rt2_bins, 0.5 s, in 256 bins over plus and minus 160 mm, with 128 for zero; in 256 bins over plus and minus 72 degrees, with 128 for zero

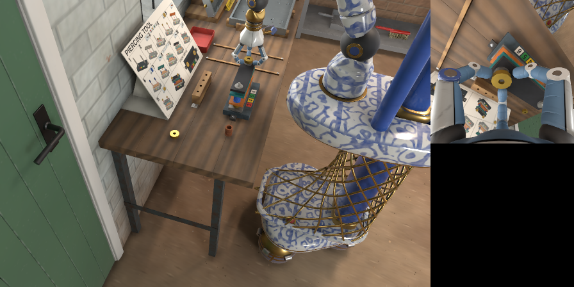R 405 -109 898, 0 0 -100, -20 98 0, 40, tips 0 -27 133, 24 14 132, -24 14 132. Base. Camera 231 1048 1745, 15 -64 -75, -96 -29 5

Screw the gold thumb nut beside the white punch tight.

0 128 127 128 128 128 193 206 128 129 128 122 124 129 133 125 129 128 128 128
